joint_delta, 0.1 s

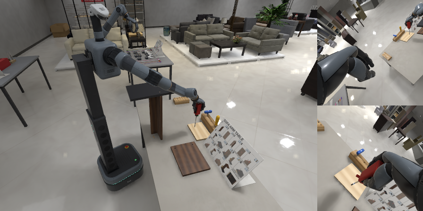R joints 35 69 -67 70 65 -20 31, 609 -511 1002, -1 2 -100, 99 -11 -1, 35, tips 17 22 123, 26 73 125, 6 74 125, -14 66 121. L joints 38 79 11 110 101 -99 4, 495 335 1519, -1 0 -100, -82 58 1, 10, tips 17 -33 124, 25 -60 124, 6 -60 124, -14 -61 121. Torso joints 922. Base. Camera -291 -1268 1799, 46 69 -56, 83 -56 -1

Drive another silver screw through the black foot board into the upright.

R498503502505493499506485t507546479i497469489m500481493r498499500 L496500504501500500499500t500500500i500500500m500500500r500500500 B489501430
